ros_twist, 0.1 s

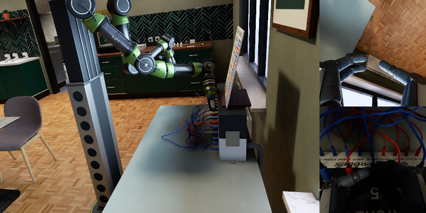R 625 -26 153, 11 5 -99, -12 99 4, 10, tips 0 -13 126, 12 13 129, -12 14 130. L 315 543 282, 15 5 -99, -46 89 -2, 24, tips 0 21 130, 12 -20 131, -12 -20 130. Base. Camera 642 -1238 679, -24 90 -36, 97 21 -11

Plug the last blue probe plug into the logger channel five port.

right_twist: {linear: {x: 0.000, y: 0.000, z: 0.000}, angular: {x: 0.00, y: 0.00, z: 0.00}}
right_gripper: {position: 0.027}
right_thumb: {thumb_x: 0.000, thumb_y: 0.000, thumb_z: 0.000}
right_index: {index_x: 0.000, index_y: 0.000, index_z: 0.000}
right_middle: {middle_x: 0.000, middle_y: 0.000, middle_z: 0.000}
left_twist: {linear: {x: 0.000, y: 0.000, z: 0.000}, angular: {x: 0.00, y: 0.00, z: 0.00}}
left_gripper: {position: 0.025}
left_thumb: {thumb_x: 0.000, thumb_y: 0.000, thumb_z: 0.000}
left_index: {index_x: 0.000, index_y: 0.000, index_z: 0.000}
left_middle: {middle_x: 0.000, middle_y: 0.000, middle_z: 0.000}
cmd_vel: {linear: {x: 0.000, y: 0.000}, angular: {z: 0.00}}
